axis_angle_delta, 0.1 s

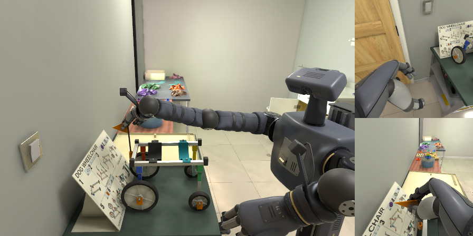R 755 -253 1147, 58 -27 -77, -32 -94 9, 0, tips 15 39 124, 24 53 126, 6 53 125, -10 43 56, -22 42 50. L 511 330 1126, -5 -50 -87, -100 9 0, 59, tips 15 -10 125, 24 -83 125, 7 -83 125, -10 -40 66, -21 -39 59. Base. Camera 748 685 1523, -22 -91 -35, -97 23 1

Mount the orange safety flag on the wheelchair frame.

right position: 0.0 0.0 0.0; gripper: 0.4; thumb: 0.0 -0.3 0.0; index: 0.0 0.3 0.0; middle: 0.0 0.3 0.0; ring: 0.0 0.0 0.0; little: 0.0 0.0 0.0
left gripper: 5.9; index: 0.0 0.1 0.0; middle: 0.0 0.0 0.0; ring: 0.0 0.0 -0.1; little: 0.0 0.0 0.0
